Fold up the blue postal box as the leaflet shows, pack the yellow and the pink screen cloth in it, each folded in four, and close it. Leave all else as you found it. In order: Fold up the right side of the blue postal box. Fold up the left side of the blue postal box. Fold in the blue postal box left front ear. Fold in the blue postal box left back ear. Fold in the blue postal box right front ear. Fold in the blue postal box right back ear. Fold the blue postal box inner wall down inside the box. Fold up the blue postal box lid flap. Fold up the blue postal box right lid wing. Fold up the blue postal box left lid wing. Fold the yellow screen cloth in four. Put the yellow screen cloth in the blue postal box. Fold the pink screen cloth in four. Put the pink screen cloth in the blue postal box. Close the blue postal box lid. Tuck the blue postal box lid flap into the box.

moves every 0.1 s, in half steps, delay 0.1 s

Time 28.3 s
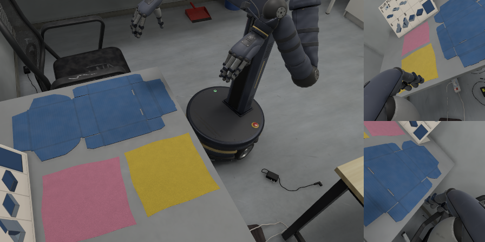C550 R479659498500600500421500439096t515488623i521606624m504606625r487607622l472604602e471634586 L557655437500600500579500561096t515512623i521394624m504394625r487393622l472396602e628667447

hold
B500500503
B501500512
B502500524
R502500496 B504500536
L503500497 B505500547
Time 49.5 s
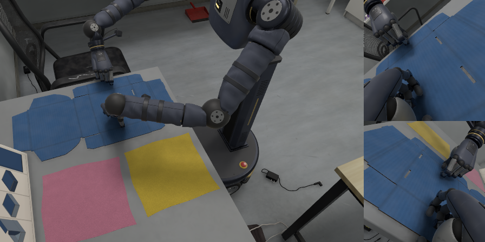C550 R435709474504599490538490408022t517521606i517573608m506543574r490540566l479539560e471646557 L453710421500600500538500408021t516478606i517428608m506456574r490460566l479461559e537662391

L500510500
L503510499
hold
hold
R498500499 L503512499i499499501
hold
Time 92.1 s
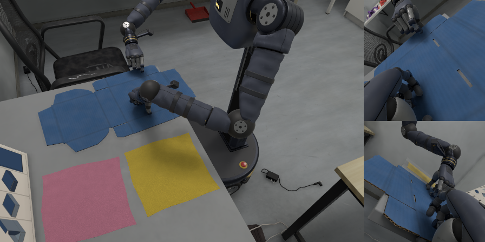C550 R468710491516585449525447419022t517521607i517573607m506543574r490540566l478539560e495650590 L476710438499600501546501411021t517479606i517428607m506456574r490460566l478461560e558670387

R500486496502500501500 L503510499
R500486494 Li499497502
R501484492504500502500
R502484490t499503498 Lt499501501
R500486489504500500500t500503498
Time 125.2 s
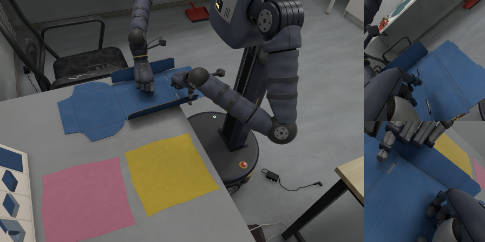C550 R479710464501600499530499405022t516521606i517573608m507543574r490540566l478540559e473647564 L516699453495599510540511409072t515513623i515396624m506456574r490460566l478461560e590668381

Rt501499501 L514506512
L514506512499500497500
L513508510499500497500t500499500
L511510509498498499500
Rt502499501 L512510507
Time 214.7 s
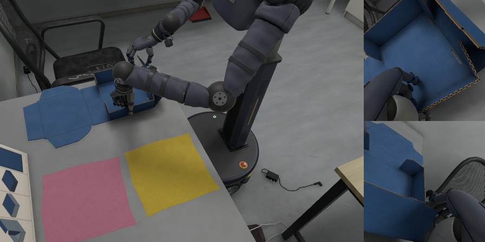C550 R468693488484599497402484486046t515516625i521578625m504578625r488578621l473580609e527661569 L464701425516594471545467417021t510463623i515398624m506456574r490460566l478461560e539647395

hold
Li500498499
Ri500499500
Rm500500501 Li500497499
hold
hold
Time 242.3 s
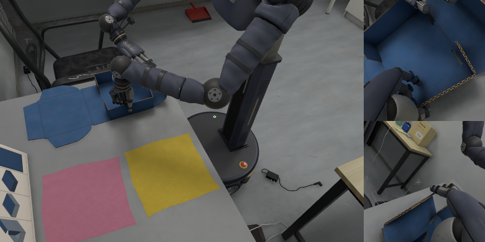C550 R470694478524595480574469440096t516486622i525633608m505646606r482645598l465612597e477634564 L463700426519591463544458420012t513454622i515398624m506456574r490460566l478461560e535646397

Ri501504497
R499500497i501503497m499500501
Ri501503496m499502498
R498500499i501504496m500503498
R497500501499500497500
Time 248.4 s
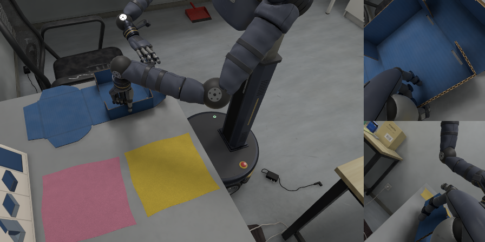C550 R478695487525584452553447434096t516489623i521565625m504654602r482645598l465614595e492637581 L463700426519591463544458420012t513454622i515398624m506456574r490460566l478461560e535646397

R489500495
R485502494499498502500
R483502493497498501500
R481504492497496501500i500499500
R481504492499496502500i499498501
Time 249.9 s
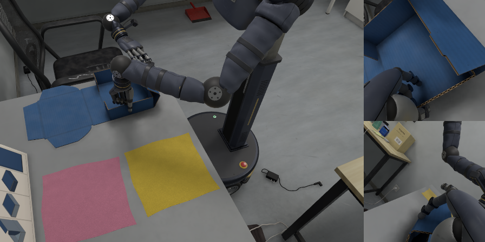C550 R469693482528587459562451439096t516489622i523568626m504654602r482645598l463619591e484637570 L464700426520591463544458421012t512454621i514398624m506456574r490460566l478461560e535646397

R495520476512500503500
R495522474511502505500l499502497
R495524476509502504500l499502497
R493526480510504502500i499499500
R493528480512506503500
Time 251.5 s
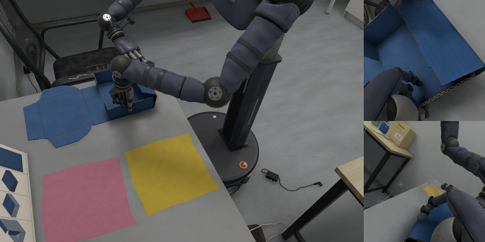C550 R467691479529590468561457433096t516488622i523564624m504654602r482645598l463620589e480636566 L464700426519591463544458421011t512454621i514398624m506456574r490460566l478461560e535646397

R500514496
R500510496e496494505
L502516496
R498510495i500501500
hold
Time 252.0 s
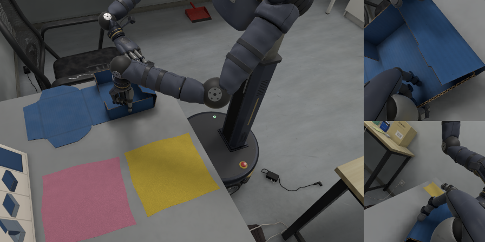C550 R467691479528591469561458433096t516488622i523564624m504654602r482645598l463620589e480635567 L463700426520591463544458420012t513454622i515398624m506456574r490460566l478461560e535646397

hold
R498510495502500501500
hold
R498510495502498501500
R498510495502494501500
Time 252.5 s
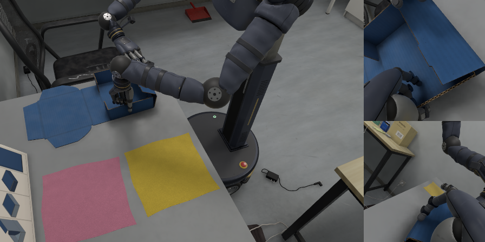C550 R467691479528591470562459433096t516488622i523564624m504654602r482645598l463621589e479635567 L463700426520591463544458420012t513454622i515398624m506456574r490460566l478461560e535646397

R498510495500494500500
R495510496500494500500
R495508496502494501500
R496508494502492501500i499500501
R496508494502492501500 L503516497
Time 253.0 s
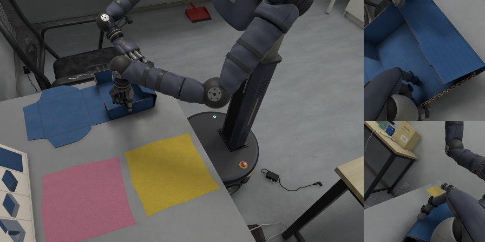C550 R467691479530591472566459437096t516488622i523565624m504654602r482645598l463621589e478635563 L463700426520591463544458420012t513454622i515398624m506456574r490460566l478461560e535646397

R494508493501494503500
R491508490501496503500l499503497
R487508488502496501500
R485508490l499502497
R485508490i500501500l499502497
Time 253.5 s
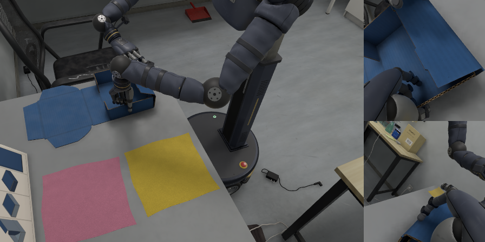C550 R465691477531591473569459441096t516488622i523564625m504654602r482645598l462623586e476634559 L463700426520591463544458420012t513454622i515398624m506456574r490460566l478461560e535646397

R487508490l500500499
R492510493
R496508494
hold
hold
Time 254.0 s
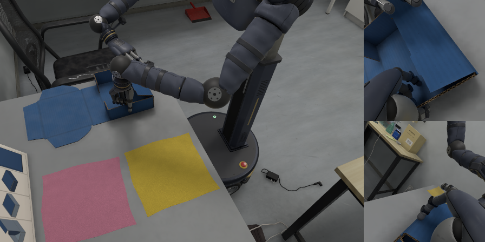C550 R463691477531591474569459441096t516488622i523566625m504654602r482645598l462623585e475634558 L463700426520591463544458420012t513454622i515398624m506456574r490460566l478461560e535646397

R496508494
R495508491
R492506488501502503500i499499500
R488506487
R487506484501504503500
R487506484503506503500
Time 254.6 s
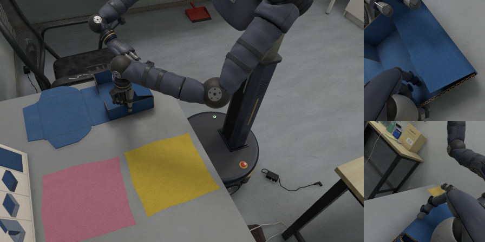C550 R462691476531592474569460440096t516488622i524566625m504654602r482645598l462623585e475634556 L463700426520591463544458421012t512454622i514399624m506456574r490460566l478461560e535646397

R487508484503508503500
R487510484500508504500
R487512484500508504500
R488514487502508505500i499499500 Li504495499
R495502496500500500500
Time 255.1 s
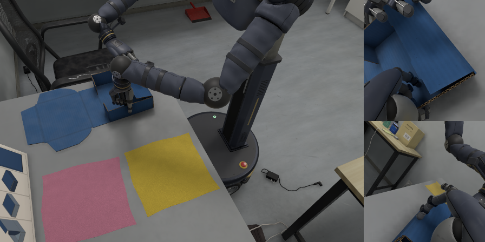C550 R460691475528593475568463437096t516489622i526567625m504654602r482645598l462623585e475634557 L463700426520591462545458421012t512455622i513400624m506456574r490460566l478461560e535646397

Ri498499500
hold
R495504496
hold
hold
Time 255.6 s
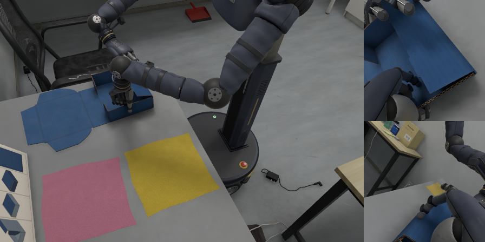C550 R461691475529592475568462438096t516488622i525567625m504654602r482645598l462623585e475634556 L463700426520591463544458421012t512455622i513400624m506456574r490460566l478461560e535646397

hold
L504518502
L504522502
L506522502
L506522502i503496499
L506524502
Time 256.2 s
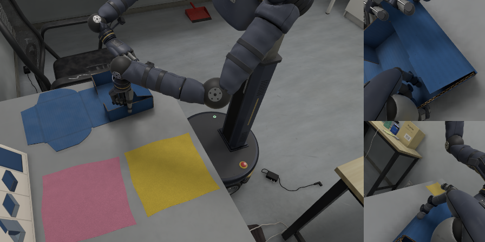C550 R461691475529592475568462438096t516488622i525567625m504654602r482645598l462623585e475634556 L463700426519591463545458421012t513456622i513401624m506456574r490460566l478461560e535646397

Ri499499500
hold
L506524500
Li502495500
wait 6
L507524499
L508524497
hold
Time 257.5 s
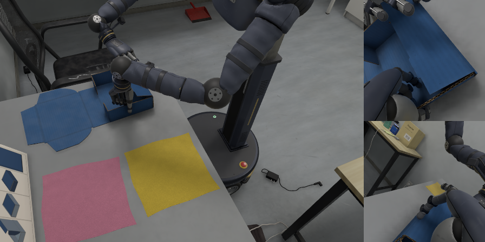C550 R461691475529592475568462438096t516489622i525567625m504654602r482645598l462623585e475634556 L463700426519591464544459420012t512456622i513401624m506456574r490460566l478461560e536646397

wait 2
R496502494500502500500
R496500494
R496498494500504500500
R496496494
hold
R495502496
R491504494
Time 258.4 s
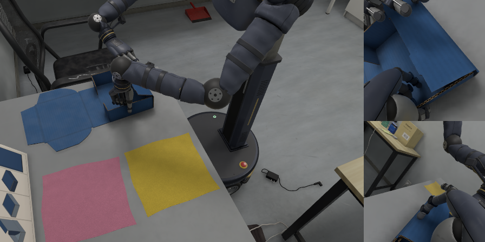C550 R461690474528592474567462436096t516488622i524567625m504654602r482645598l462623585e475634557 L463700426519591464544459420011t512455622i513401624m506456574r490460566l478461560e536646397

R489502491500502500500
R489502491t499501500
R489504491
R487504490
R487504490
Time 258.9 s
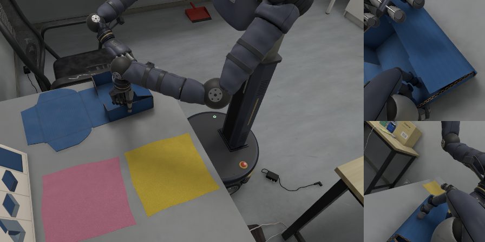C550 R458690472528592474567462436096t516488622i525567625m504654602r482645598l462623585e474634554 L463700426519591464544459420011t512455622i513401624m506456574r490460566l478461560e536646397

R488506493502502501500
R488506493
R488506493502502501500
R488506493501502503500
R488508493501502503500
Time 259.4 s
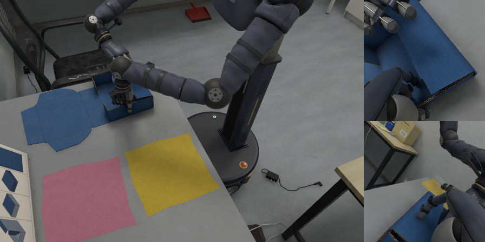C550 R456690471527593475566463435096t516488622i525567625m504654602r482645598l462623585e473634552 L463700426519591464544459420011t512455622i513401624m506456574r490460566l478461560e536646397

R488510493502502501500
R490512494502502501500
R493514495501502503500
R495516496501502503500
R495516496502502501500
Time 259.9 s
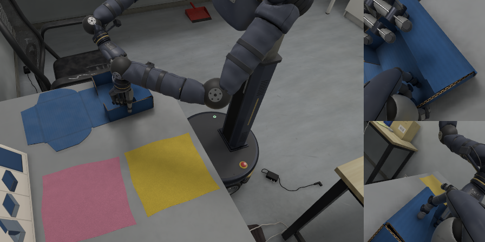C550 R454692470525594475565465433096t516488622i524567625m504654602r482645598l462623585e473634550 L463700426519591464544459420011t512455622i513401624m506456574r490460566l478461560e536646397

R497516497504502502500
R499516497503504503500
R501516498503504503500
R500514500
R500512500502502501500
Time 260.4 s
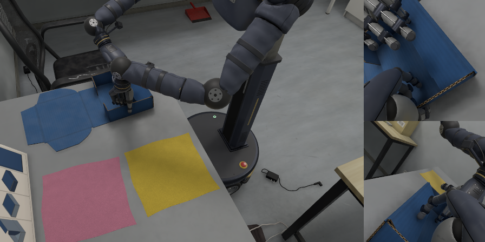C550 R454695469522595476564468430096t516488622i524566625m504654602r482645598l462623585e474634551 L463700426519591464544459420011t512455622i513401624m506456574r490460566l478461560e536646397

R503512499502502501500
R502510501502502501500
hold
R500508500
hold
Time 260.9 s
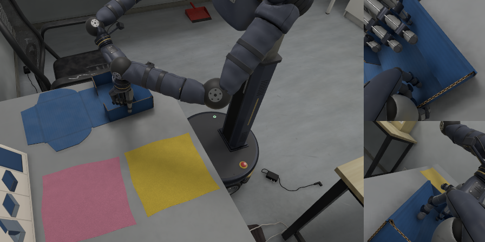C550 R454695469521595477563469429096t515488622i524566625m504654602r482645598l462623585e474635551 L463700426519591464544459420011t512455622i513401624m506456574r490460566l478461560e536646397

hold
hold
R502508501503500499500
R502510501
R502512501504498500500
R504514500504500500500
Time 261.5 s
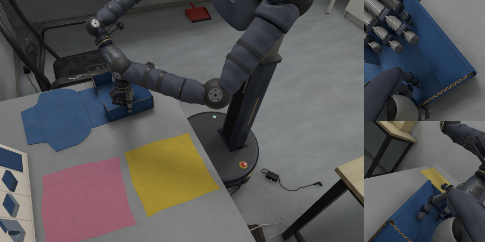C550 R454696469521595478563469428096t515488622i524566625m504654602r482645598l462623585e474635551 L463700426519591464544459420011t512455622i513401624m506456574r490460566l478461560e536646397

R504514500505500498500
R506516502505500498500
R506516502507500499500
R507516503507500499500
R508514501506500500500i499499500
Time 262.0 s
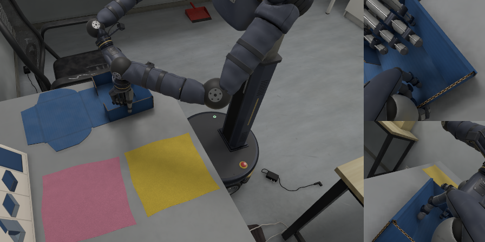C550 R455698470522596482562472426096t515487622i524566625m504654602r482645598l462623585e474635551 L463700426519591464544459420011t512455622i513401624m506456574r490460566l478461560e536646397

R508514501504500500500
R509514504505500498500
R509514504508500497500
R510514502
R508512501505498498500
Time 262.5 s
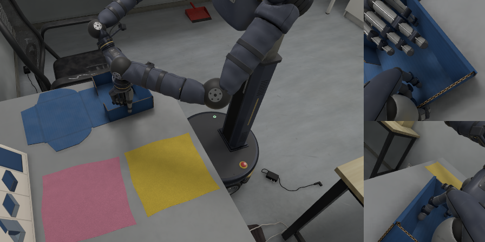C550 R456699471522597486561476424096t514486621i523566625m504654602r482645598l462623585e474635551 L463700426519591464544459420011t512455622i513401624m506456574r490460566l478461560e536646397

R509512504506498496500
R510510502506498496500
R512510503506498496500
R514510503504498495500e497496501
R513510505504498495500e497498501
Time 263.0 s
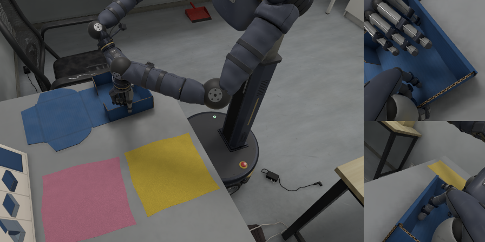C550 R458700471524597490561477424096t514486621i522566625m504654602r482645598l462623585e473634550 L463700426519591464544459420011t512455622i513401624m506456574r490460566l478461560e536646397

R511508505504498495500
R512508503i500499500
hold
hold
R506506502i500499500
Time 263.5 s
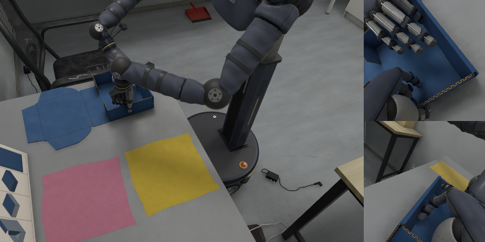C550 R459700472526596492560478424096t514486621i522566625m504654602r482645598l462623585e473634551 L463700426519591464544459420011t513455622i514401624m506456574r490460566l478461560e536647397

hold
R505506504
R505506504
R505506504 L506524496
R505506504
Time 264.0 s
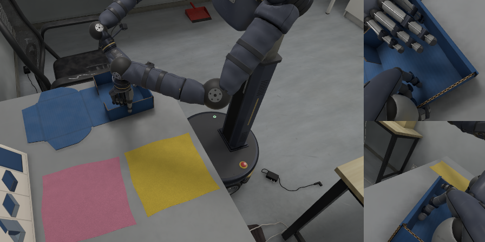C550 R459700473526596492560477424096t514487621i521566625m504654602r482645598l462623585e474634551 L463700426519591464544459420011t513455622i514401624m506456574r490460566l478461560e536647397

R505506504i500499500
R505504504
R507504505
Rt500501500i500499500
R507506503
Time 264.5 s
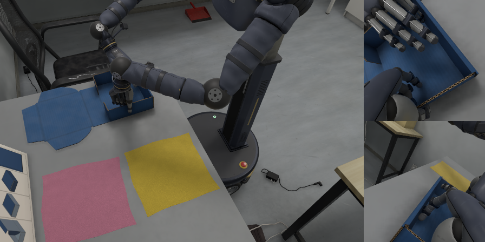C550 R460700473526596492560477424096t515488622i521566625m504654602r482645598l462623585e474634552 L463700426519591464544459420011t513455622i514401624m506456574r490460566l478461560e536647397

R507506505
R507506505
R509506504
hold
hold
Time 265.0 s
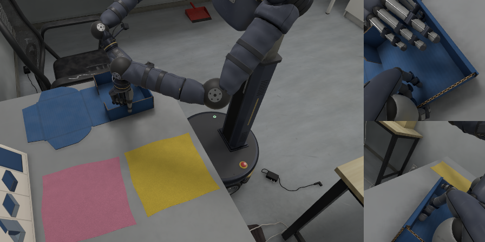C550 R461700474526596492560477423096t514487621i520566625m504654602r482645598l462623585e474634553 L463700426519591464544459420011t513455622i514401624m506456574r490460566l478461560e536647397

hold
R505506504503496497500
R505504504504494495500 Li501497500
R506504502502492494500
R506504502502492494500
R505504504502492494500 Li501496499
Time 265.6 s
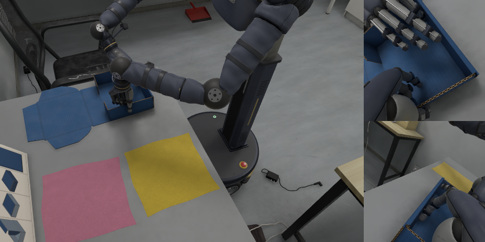C550 R461700474528596493562477425096t516487621i520566625m504654602r482645598l462623585e474634551 L463700426519591464544460420011t513455622i514401625m506456574r490460566l478461560e535647397

R505504504503492493500t498501500
R506504502505492493500
R507504503504492495500
R507504503502492494500
R507504503503490493500
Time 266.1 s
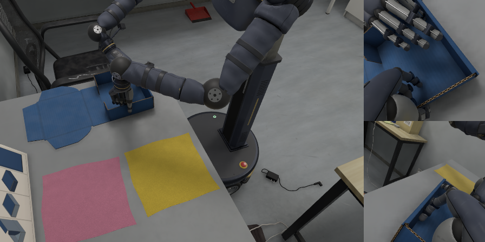C550 R461700474531595496564476427096t516486621i519566625m504654602r482645598l462623585e473634548 L463700426519591464544460420011t513455622i514401624m506456574r490460566l478461560e535647397

R507504503503490493500
R507504503502492494500
hold
R507504503503494497500
hold
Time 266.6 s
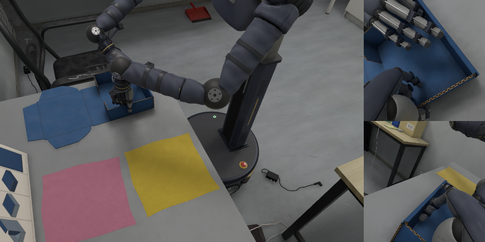C550 R461700474533594498565475428096t517486621i519566625m504654602r482645598l462623585e473634546 L463700426519591464544460420011t513455622i515401624m506456574r490460566l478461560e535647397

R507504503502494496500
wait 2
L507526494
L507528494
L507530494
hold
L507532494
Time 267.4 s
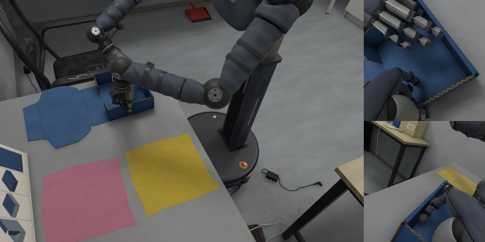C550 R461700474533594498565475429096t516486621i519565625m504654602r482645598l462623585e473634546 L463701426518592465544460419011t513456622i515402624m506456574r490460566l478461560e536647397

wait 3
R507504503502494496500
R507504503502492496500 Li500497500
hold
R509502504502492496500
hold
R509502504502492496500
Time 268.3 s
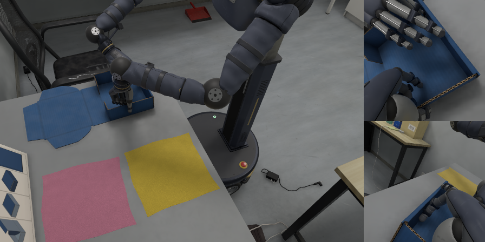C550 R461700475534594498567475430096t516486621i519565625m504654602r482645598l462623585e473634545 L463701427518592465544461419012t513456622i515403625m506456574r490460566l478461560e536647397

R507502503502492496500
R507502503502492496500
R507502503500492496500
hold
hold
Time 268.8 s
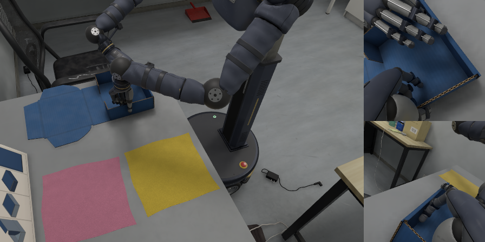C550 R462700475535594498568473431096t516486621i519564625m504654602r482645598l462623585e473634545 L463701427518592465544461419011t513456622i516403625m506456574r490460566l478461560e536647397

R507504503
R507506503503492499500
R507508503
hold
R507510503
hold
R507512503504492500500
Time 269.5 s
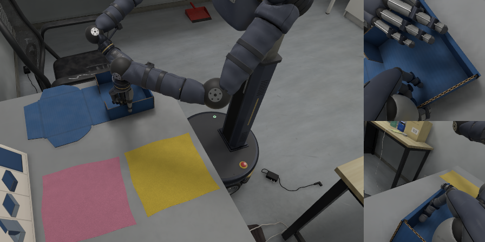C550 R462700475535594499568474432096t517486621i519564625m504654602r482645598l462623585e472634544 L463701427518592465544461419011t513456622i515402625m506456574r490460566l478461560e536647397

R507514503
hold
R508514501
R508516501
R507516503504494500500
hold
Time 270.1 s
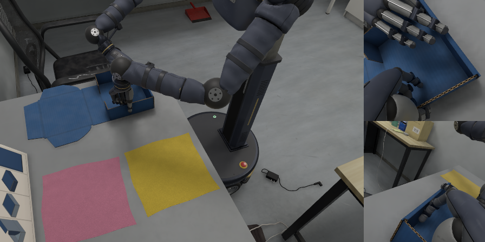C550 R462700475534594500569476432096t517486621i519564625m504654602r482645598l462623585e472634544 L463701427518592465544461419011t513456622i515402625m506456574r490460566l478461560e536647397

R508516501
hold
hold
R508514501503494499500
R507514503504494500500
R507514503504494500500
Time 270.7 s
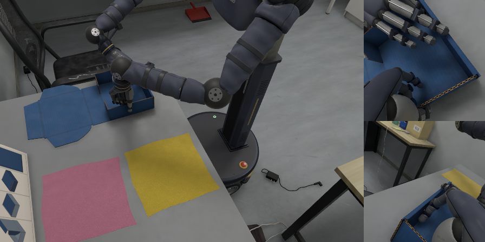C550 R462700475532595501570477432096t517486621i519564625m504654601r482645598l462623585e472634544 L463701427518592465544461419011t513456622i515402625m506456574r490460566l478461560e536647397

R507514503504494500500
R507512503506494502500
R507512503506496502500
R507512503506496502500m500498502
R507512503506494502500m499496504
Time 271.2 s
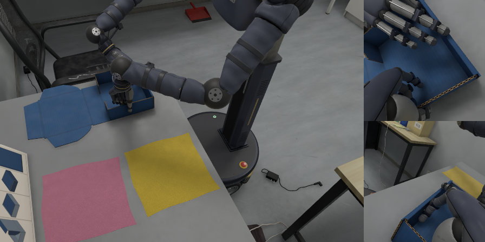C550 R461700475530595503570480432096t516486621i519564625m505655600r482645598l462623585e472633545 L463701427518592465544461419011t513456622i515402625m506456574r490460566l478461560e536647397

R507512503507494503500m498495507
Rt498503501m498495506
R509512506m497492508
R509512506506496500500m495500500
hold
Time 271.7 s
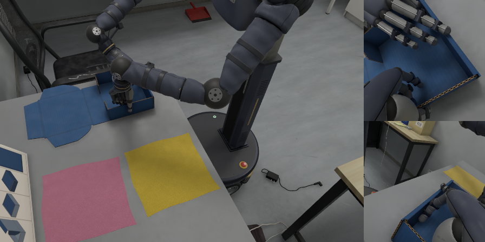C550 R462700475530595504570481432096t516485620i519564625m506655601r482645598l462623585e472633545 L463701427518592465544461419011t513456622i515402625m506456574r490460566l478461560e536647397

hold
R506512502m499503496 L508526490490498494500t501495498
Ri501500500m498503495 L508522490t500498499i500499500
R504512500m497503495 L506518491491498494500t500501500
R504512500m497503495 L507514492493498495500t500502501i500498500
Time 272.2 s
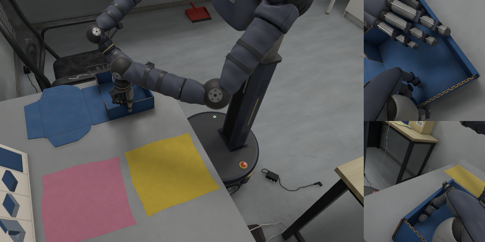C550 R461701476529595506571482432096t516486621i519564625m505658596r482645598l462623585e472633544 L463700427518592465544460419012t513456622i515402625m506456574r490460566l478461560e536647397

R504512500 L507510492t500503502i500496500
Rm496503495 L506504491495498496500t500504502i501495499
R505510498 L506492491497500497500t500524504
L503476493501500498500t501534503
R502504501m503497505 L500454494504496502500t502533501i500499500
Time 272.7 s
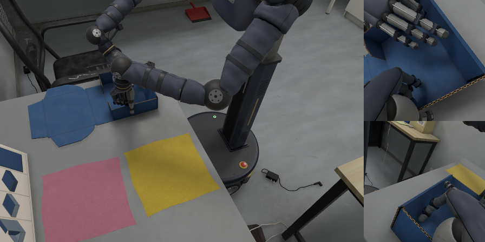C550 R462702475529595507572483432096t515488621i520564625m501660593r482645598l462623585e472634544 L464698425520591465544459420036t513479627i516401626m506456574r490460566l478461560e536646395

L503442497507492505500t502523498i499500500
L505440498510482508500t501514498
Rm501499502 L508454497510480506500
Rm500499501 Lt500504499
Rm500499501 L500498500500496500500t500502499
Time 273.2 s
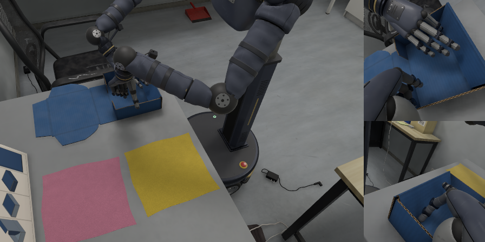C550 R462702475529595507572483432096t514489622i520564625m504656599r482645598l462623585e472633543 L465685425519595474555468423061t515504625i515401626m506456574r490460566l478461560e540646391

Rm500498502
Rm500497503
hold
R500500500
L502498501502496501500
R500500500 L505496504501492503500
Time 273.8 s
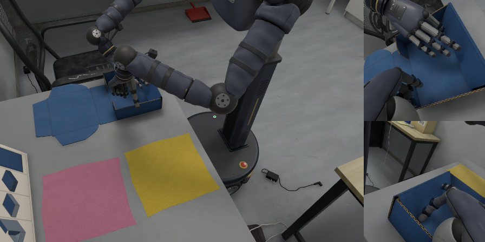C550 R461702475529595507572483432096t514489622i520564625m504653602r482645598l462623585e472633543 L465685425519595474557468424062t514505624i515401626m506456574r490460566l478461560e540646391

L504498506501492503500
hold
L500500500500498500500
hold
hold
